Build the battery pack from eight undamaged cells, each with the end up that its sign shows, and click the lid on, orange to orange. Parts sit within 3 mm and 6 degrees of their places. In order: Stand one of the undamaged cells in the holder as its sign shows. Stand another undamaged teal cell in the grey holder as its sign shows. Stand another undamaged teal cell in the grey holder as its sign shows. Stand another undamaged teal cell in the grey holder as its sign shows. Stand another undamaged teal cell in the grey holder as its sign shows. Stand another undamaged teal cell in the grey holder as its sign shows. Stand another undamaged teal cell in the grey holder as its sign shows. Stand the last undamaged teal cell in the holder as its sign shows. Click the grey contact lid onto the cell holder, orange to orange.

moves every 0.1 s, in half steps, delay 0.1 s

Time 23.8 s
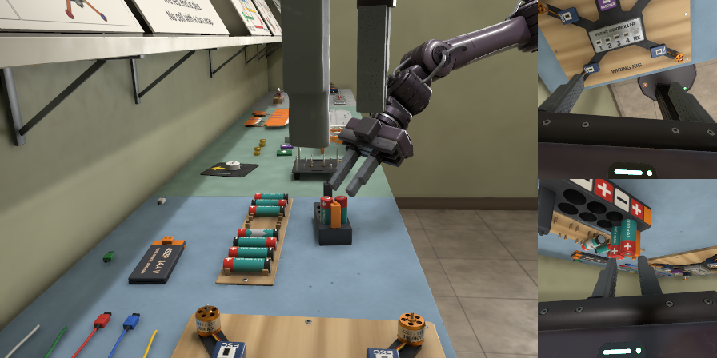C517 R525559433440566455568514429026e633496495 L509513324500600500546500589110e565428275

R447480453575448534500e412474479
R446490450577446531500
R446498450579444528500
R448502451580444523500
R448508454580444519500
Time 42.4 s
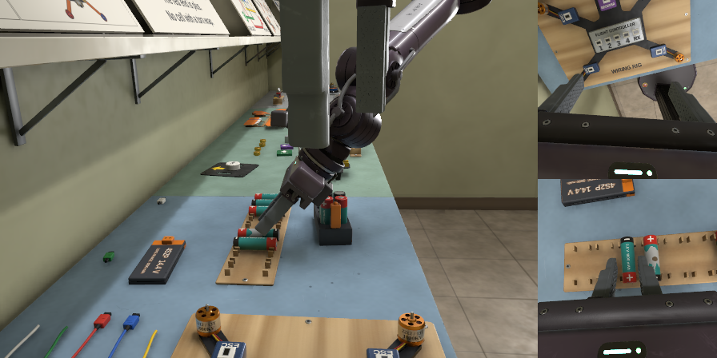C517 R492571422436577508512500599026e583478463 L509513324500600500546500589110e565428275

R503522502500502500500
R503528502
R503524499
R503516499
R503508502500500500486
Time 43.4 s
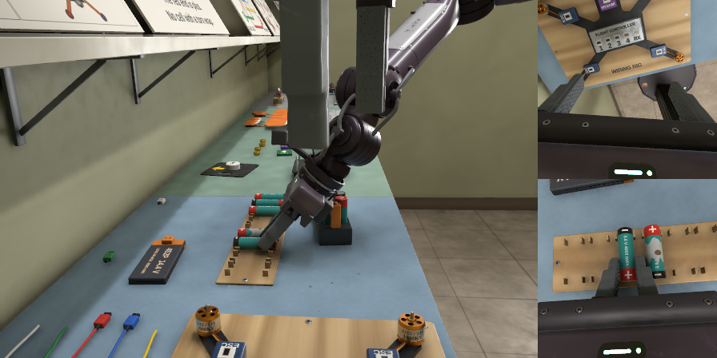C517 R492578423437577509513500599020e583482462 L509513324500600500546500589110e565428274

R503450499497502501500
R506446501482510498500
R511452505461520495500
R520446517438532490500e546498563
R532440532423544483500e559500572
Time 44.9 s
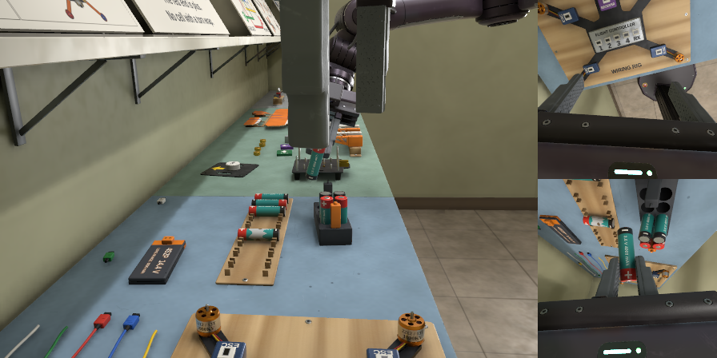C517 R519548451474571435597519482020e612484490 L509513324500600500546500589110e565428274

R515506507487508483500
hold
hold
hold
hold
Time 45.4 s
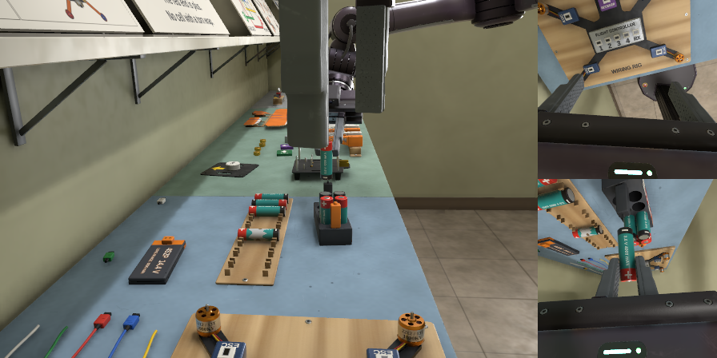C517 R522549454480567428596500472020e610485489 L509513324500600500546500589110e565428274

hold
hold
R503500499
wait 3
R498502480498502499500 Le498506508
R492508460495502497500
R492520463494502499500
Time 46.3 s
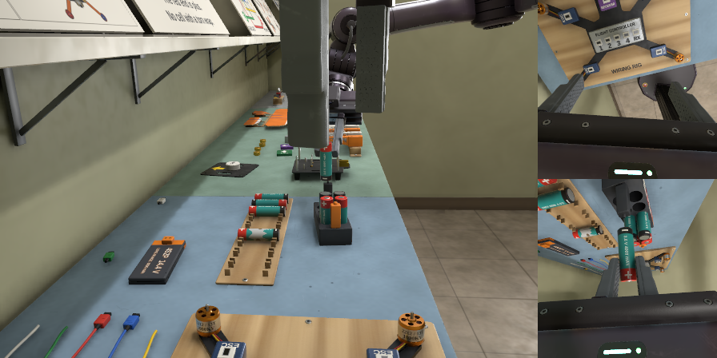C517 R521550452479566428596499472020e609486489 L509513324500600500546500589110e565428275

R496530476
R502544489499500502500
R502548497499500502500
R504548500
R503544499
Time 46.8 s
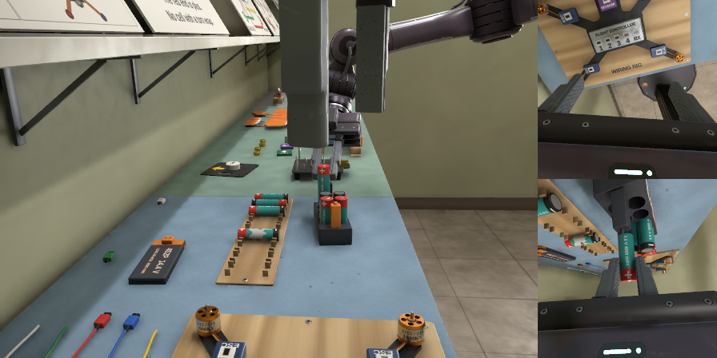C517 R520560446479564426596498471020e607492486 L509513324500600500546500589110e565429275

R503536499
R503530499
R504516500
hold
hold
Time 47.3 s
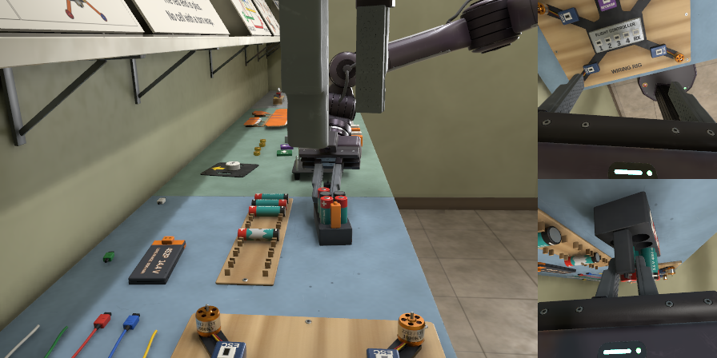C517 R520569446479564426596498471020e605496483 L509513324500600500546500589110e565429275

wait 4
R504496500
hold
hold
hold
R503498499500500500510
R503498499500500500506
hold
hold
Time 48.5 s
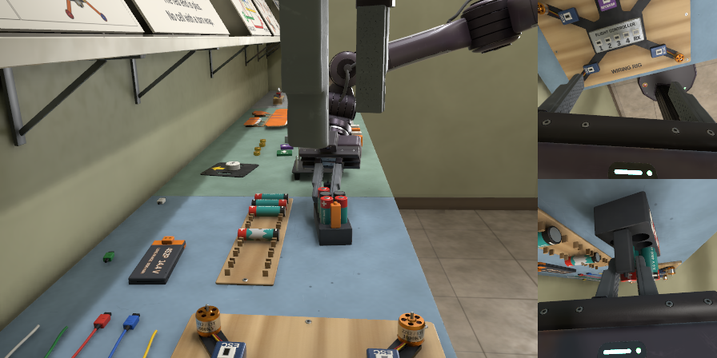C517 R520569446479564426596498471020e605496484 L509513324500600500546500589110e565429275

hold
hold
R504486500
R504460500
R502448501506496509500
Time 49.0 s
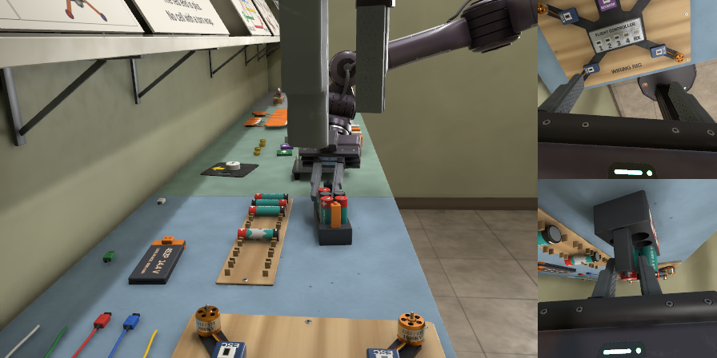C517 R520568446479564426596498471026e606496484 L509513324500600500546500589110e565429275

R501456503517486522500
R493458512533476539500
R479452522548464553500
R465454535556454558500
R454466544563450555500
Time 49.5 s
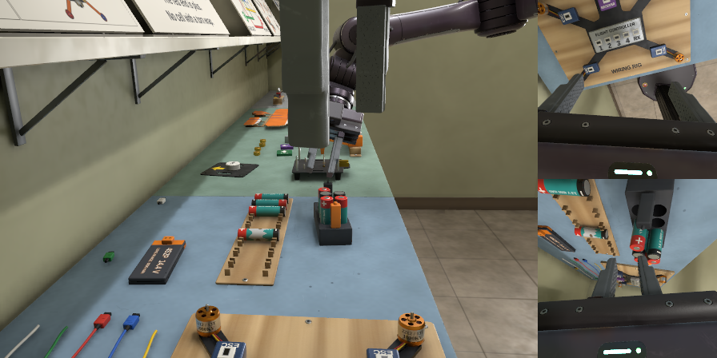C517 R517555449472574439595529492026e611488490 L509513324500600500546500589110e565429275

R446488549566450550500
R445510551567446544500
R453532546569444537500e463472480
R463548541572444532500
R475560534574442524500
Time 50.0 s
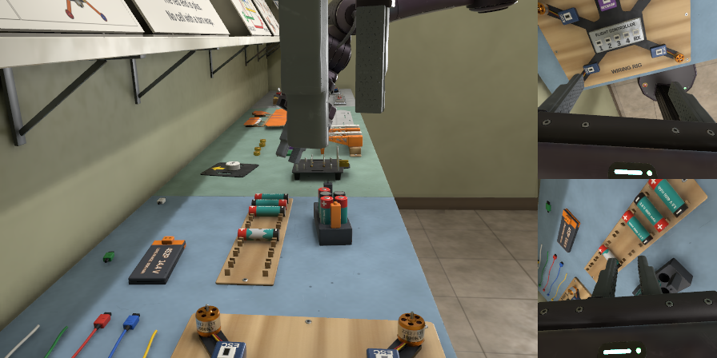C517 R503555462459586472561550562026e605477487 L509513324500600500546500589110e565429275

R484568526576442518500
R491560518565450512500
R499542509545466507500
R502522504526482504500
R504510500
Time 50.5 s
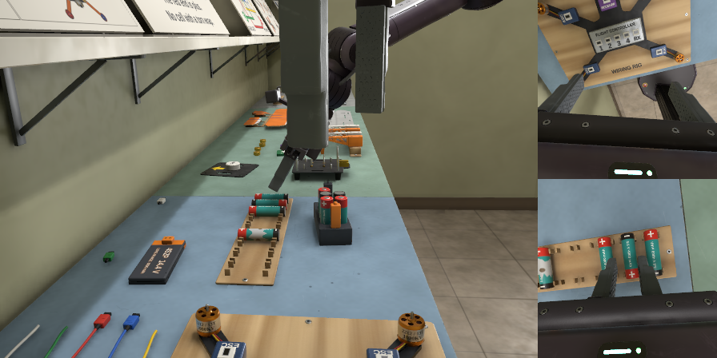C517 R498570468451587504516505599026e598476482 L509513324500600500546500589110e565429275

hold
R503498499500500500500
R502498501
hold
R504506500
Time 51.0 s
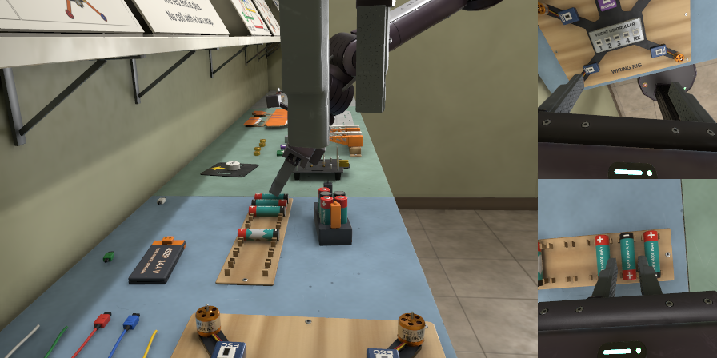C517 R498571468450586506512500599026e597476481 L509513324500600500546500589110e565429275

R504518500
R504526500
R504526500
R502520501
R503512499
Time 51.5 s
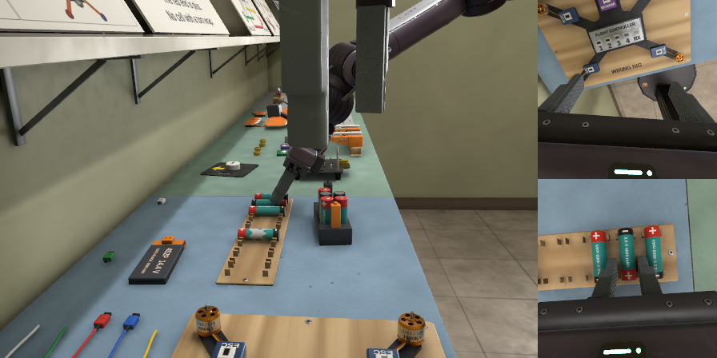C517 R498576469450587506513500599026e597479480 L509513324500600500546500589110e565429275

R503506499500500500486
hold
hold
R503498502
hold
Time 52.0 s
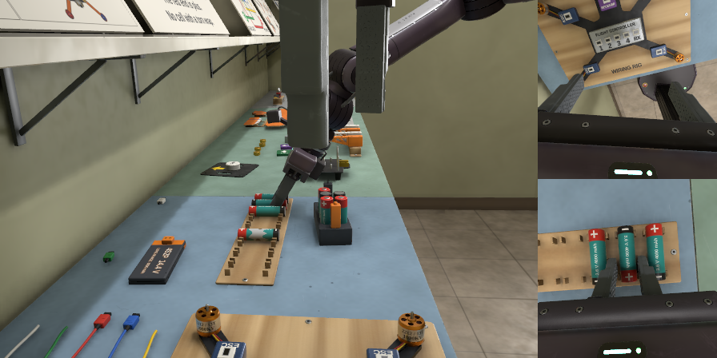C517 R498578468450587506513500599026e596480480 L509513324500600500546500589110e565429275

hold
R503484502
R503460502
R503448499493508500500
R505454496479522504500
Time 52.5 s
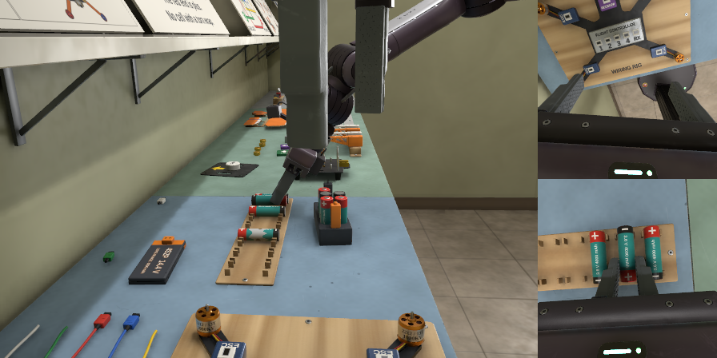C517 R498574469450587506513500599020e597478481 L509513324500600500546500589110e565429275

R508454495462538505500
R513444489444554503500e537498527
R523436486434564500500
R532436482433566499500
R540444477433566494500
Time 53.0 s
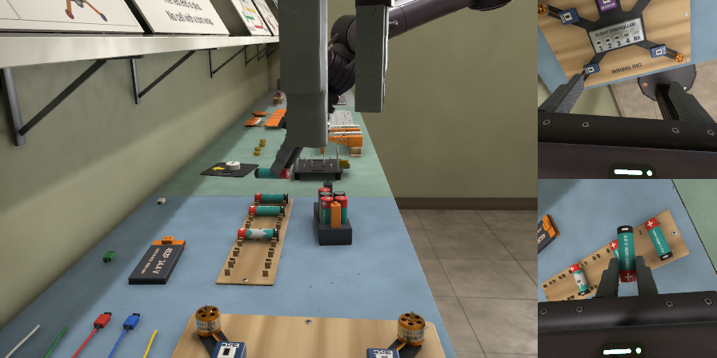C517 R500560466448585492550537578020e606476488 L509513324500600500546500589110e565428275

R546450474431564490500
R552458473429564485500
R558466470430562480500
R560474467429560478500
R563484466430558473500e557522514
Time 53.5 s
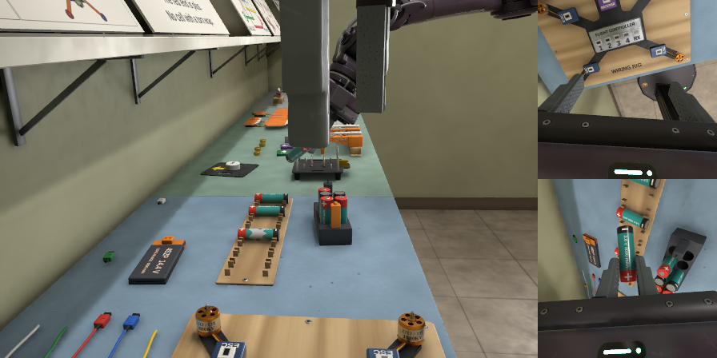C517 R513547459446579471582557501020e623482496 L509513324500600500546500589110e565428275

R563496466429558471500e556520511
R562510468429556466500
R548516475441546471500
R527520486460530478500
R511516493478516486500
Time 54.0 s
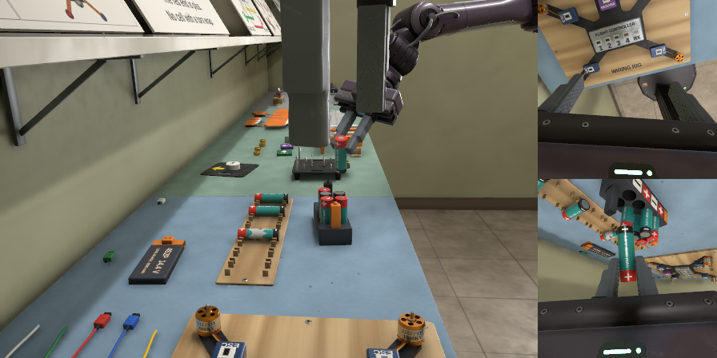C517 R529547451446569451574511434020e640488499 L509513324500600500546500589110e565429275

R502506497491506495500
hold
R503498499
hold
R497500493494500506500
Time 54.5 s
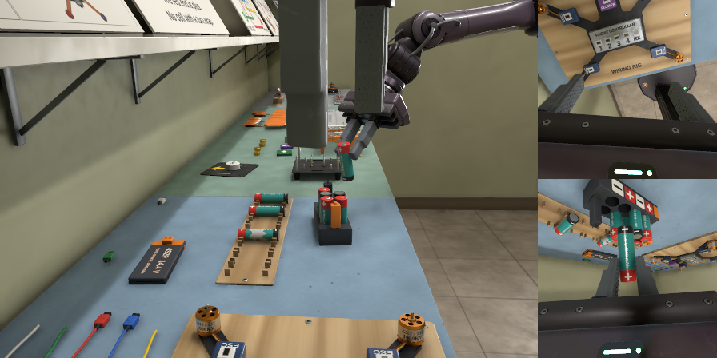C517 R530550450447567448570500428020e641490499 L509513324500600500546500589110e565429275

R484504483484500518500
R479514480481498523500
R488526485483500520500
R495538492488500512500
R499546497
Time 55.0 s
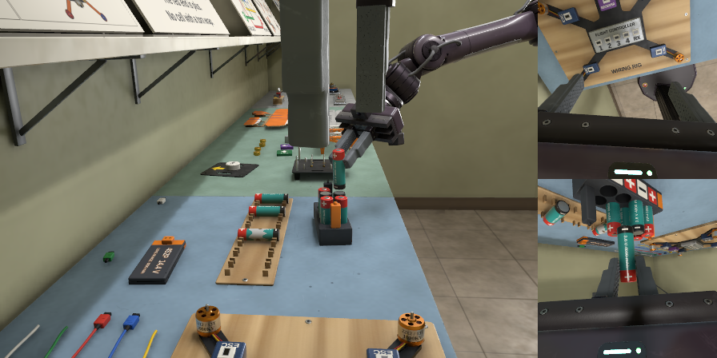C517 R526553446439553441570500429020e642495497 L509513324500600500546500589110e565429275

R501548498499500502500
R503548499
R503542499
R503534499
R503522499
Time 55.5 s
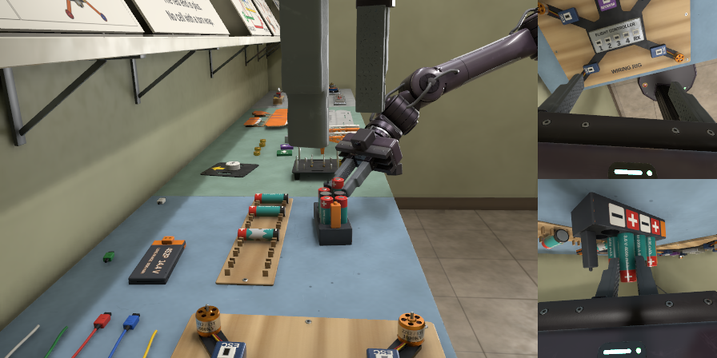C517 R526566446438550439570500429020e640501495 L509513324500600500546500589110e565429275

hold
R503500499
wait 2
R502498501500500500510
R502498501500500500506
hold
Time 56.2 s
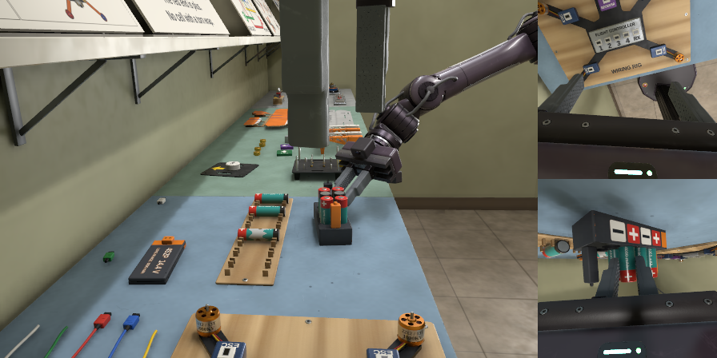C517 R526569446438550439570500429020e639503495 L509513324500600500546500589110e565429275

hold
hold
hold
R503486499
R503462499e505480508
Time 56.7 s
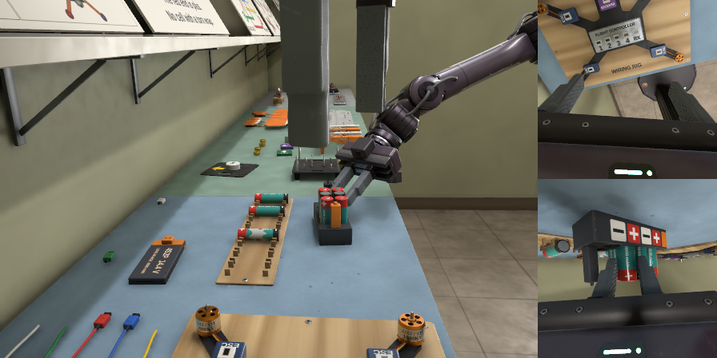C517 R526569446438550439570500429026e639503495 L509513324500600500546500589110e565429275

R502448501509496505500
R501454503527488514500
R492454505547478522500
R480442509566468526500
R468438513577458528500
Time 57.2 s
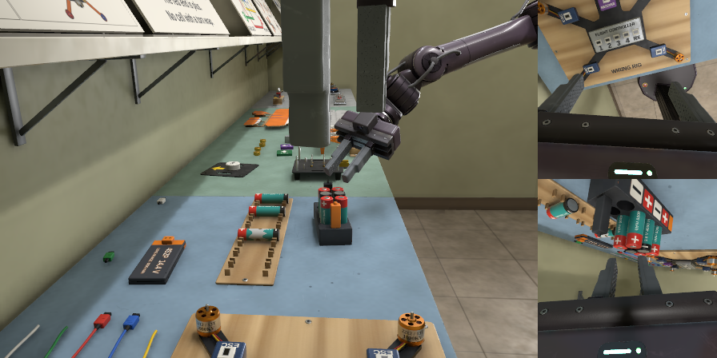C517 R524556447438557446576527441026e640496497 L509513324500600500546500589110e565429275

R455444517581452529500
R441460523579448525500
R433480525577446519500e405450479
R432502526578444515500e399452469
R438526525577440512500e405458460
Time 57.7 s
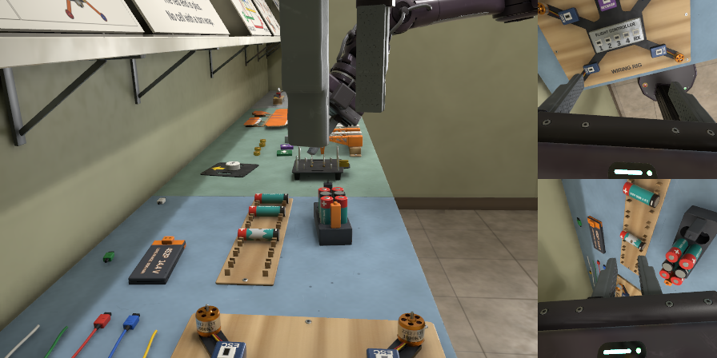C517 R509546453444576468576563517026e623483496 L509513324500600500546500589110e565428275

R449550522576438507500e410474452
R462564519572436502500e415482448
R479574515569434498500
R490578513568432492500
R496568510557440491500
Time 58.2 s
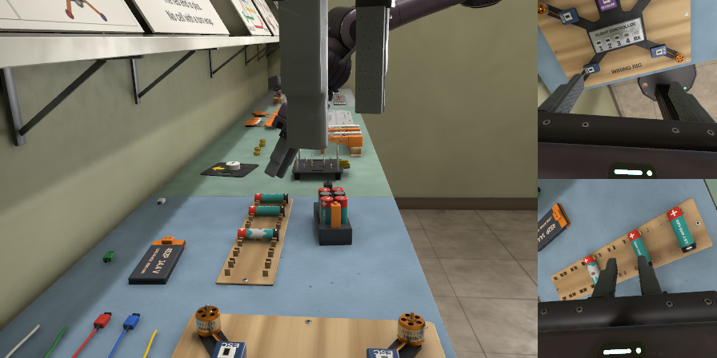C517 R497562458454588494538526589026e600475483 L509513324500600500546500589110e565429275

R501548506539458494500
R505524503521478496500
R506508501508492498500
hold
hold
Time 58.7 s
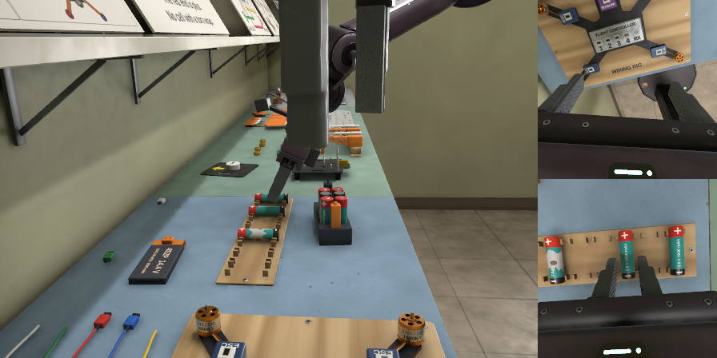C517 R497571459458591506512500599026e591475475 L509513324500600500546500589110e565429275

hold
R503512499
R503526499
R503530499
R502524501
R504516500
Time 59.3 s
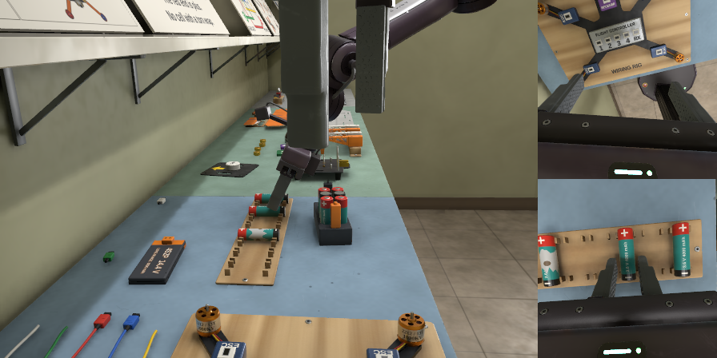C517 R497576459458591506513500599026e590478474 L509513324500600500546500589110e565429275

R503508499500500500486
hold
hold
R503498502
hold
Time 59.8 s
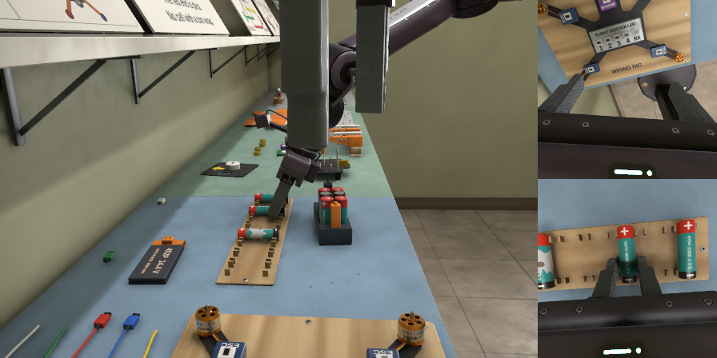C517 R497579459458591506513499599021e590479473 L509513324500600500546500589110e565429275

hold
R502498501
R492496502500500500490
R482496503
R476496504
R480498502499500502500
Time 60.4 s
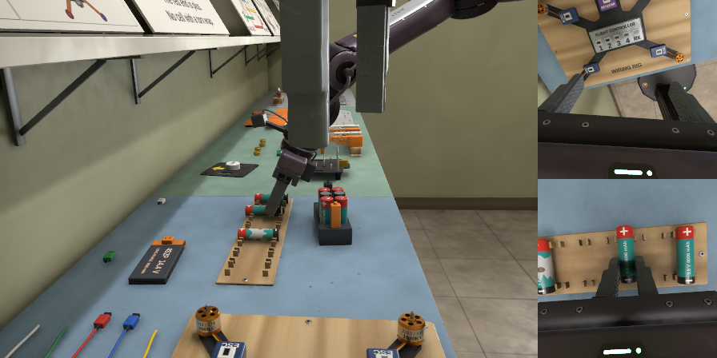C517 R494578459459591506513500599020e588480471 L509513324500600500546500589110e565429275

R489498503
R496498502499500502510
R500498500500500500507
hold
hold
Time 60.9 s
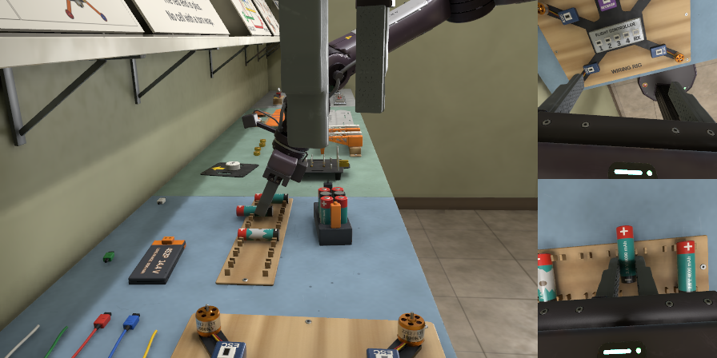C517 R491579460458591505513500599020e586481468 L509513324500600500546500589110e565429275

hold
hold
R506498501
R516500500
R524500499
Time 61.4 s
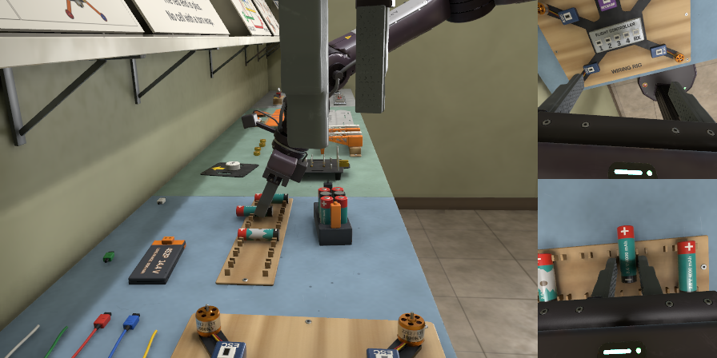C517 R491579460459591505513500599027e586481468 L509513324500600500546500589110e565429275

R527500498
R524502499
R517502499
R508500498500500500485
R504498500
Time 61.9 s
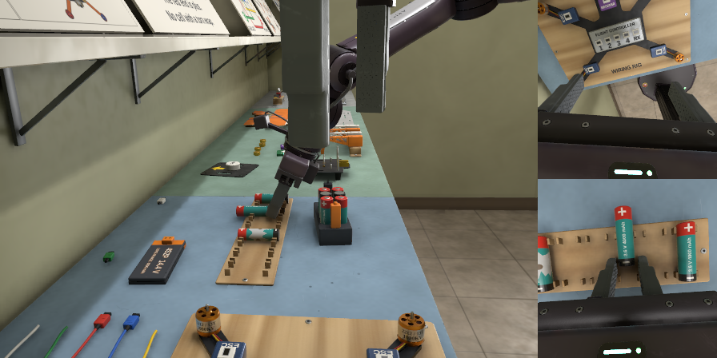C517 R496579459458591505513500599027e589480472 L509513324500600500546500589110e565429275

hold
hold
hold
hold
R503494502
R502474501
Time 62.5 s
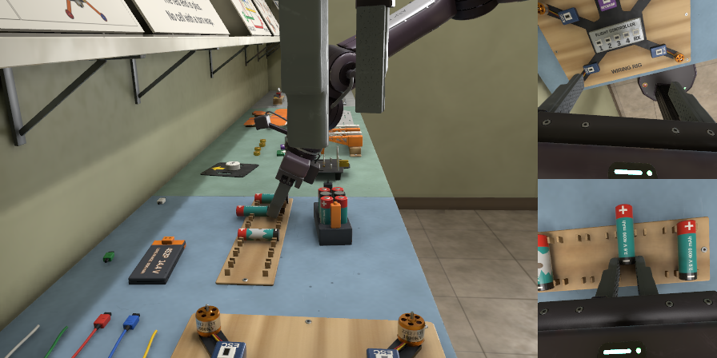C517 R496579459458591505513500599020e590480473 L509513324500600500546500589110e565429275

R503452499497502501500
R504450498486514501500
R507458497469530500500
R512456496451546496500e528502524
R519446493437558492500e532508532
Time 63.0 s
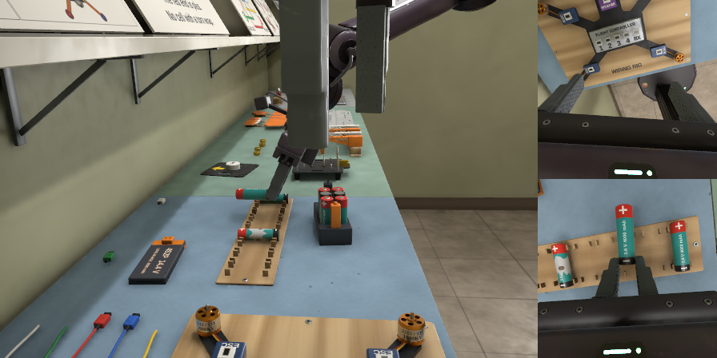C517 R497570459459591500524511596020e593476476 L509513324500600500546500589110e565429275

R526442492431564486500e537512532
R533444492430564480500e535514531
R539446491432564473500
R544450489434562466500
R547454492436558463500
